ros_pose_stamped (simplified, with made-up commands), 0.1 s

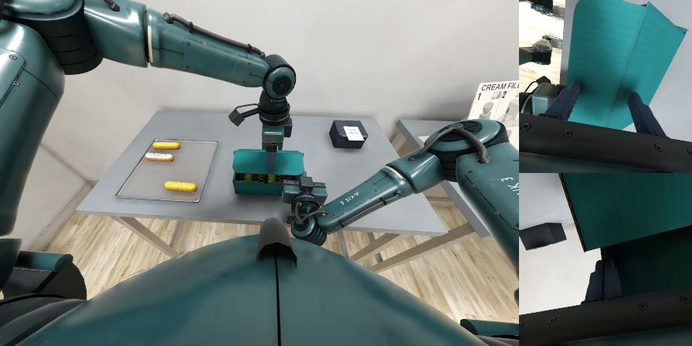R 468 -96 115, 99 -1 -15, 2 100 2, 1. L 460 -1 180, 3 0 -100, 100 3 3, 70. Base. Head 4 50. Camera 106 5 522, 64 4 -77, 7 -100 0
right_pose: {position: {x: 0.4676, y: -0.0960, z: 0.1147}, orientation: {x: 0.013, y: 0.758, z: 0.003, w: 0.652}}
right_gripper: {position: 0.0007}
left_pose: {position: {x: 0.4604, y: -0.0013, z: 0.1797}, orientation: {x: 0.697, y: 0.717, z: 0.009, w: 0.010}}
left_gripper: {position: 0.0698}
base: {forward: 0.0000, left: 0.0000, turn_left: 0.000}
head: {pan: 0.070, tilt: 0.874}

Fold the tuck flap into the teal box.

right_pose: {position: {x: 0.4675, y: -0.0960, z: 0.1148}, orientation: {x: 0.013, y: 0.756, z: 0.003, w: 0.654}}
right_gripper: {position: 0.0000}
left_pose: {position: {x: 0.4593, y: -0.0013, z: 0.1824}, orientation: {x: 0.697, y: 0.717, z: -0.003, w: -0.001}}
